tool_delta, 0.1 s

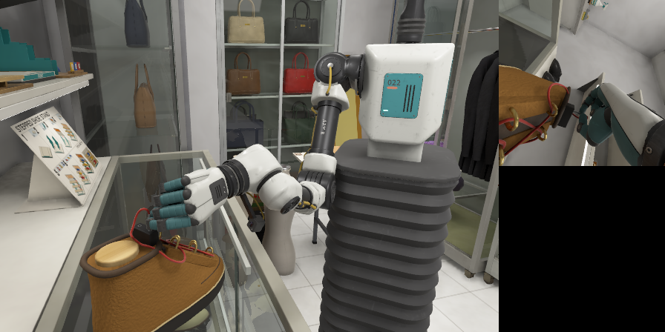R -163 241 472, -97 21 -11, 9 -12 -99, 0, tips 14 39 106, 19 53 109, 7 45 63, -10 43 56, -22 42 51. Base. Camera 446, 0 31 95, 100 0 0

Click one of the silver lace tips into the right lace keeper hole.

R511499503500501499501t507524481i506477480m500500500r500500501l500500500 B500500500
